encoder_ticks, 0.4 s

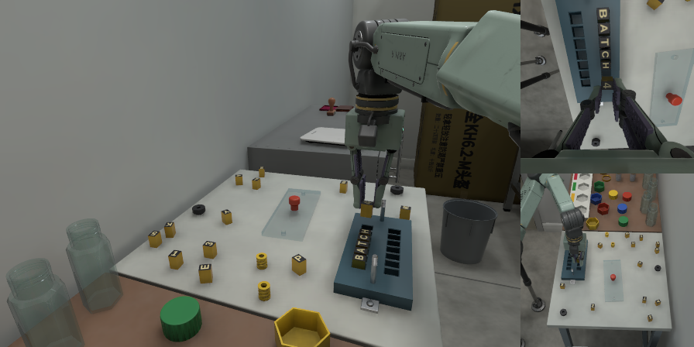R joints -90 111 62 132 56 95 -153, 516 79 84, 1 0 -100, 97 25 0, 18. Torso joints 475. Base. Camera 319 585 332, 62 -70 -36, -76 -65 -5
1026,3313,2753,3548,2683,3124,303,18,475,0,0,2048

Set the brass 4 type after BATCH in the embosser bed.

1012,3308,2775,3568,2702,3106,278,14,475,0,0,2048
